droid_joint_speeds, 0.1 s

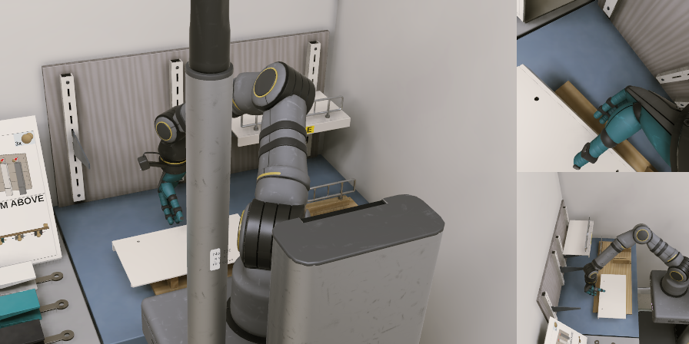R joints 33 55 47 92 -48 53 31, 484 25 846, -57 0 -82, 82 0 -57, 52, tips 13 -18 100, 18 47 106, 3 47 106. Torso joints 570. Base. Camera -758 430 1775, 77 -37 -53, -41 -91 4

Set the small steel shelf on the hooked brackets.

[-0.22, 0.41, -0.10, -0.54, 0.18, 0.52, -0.23, 0.35, 0.000, 0.000, 0.000, 0.000, 0.000, 0.000, 0.000, 0.000, 0.000, 0.000, 0.000, 0.000, 0.00]
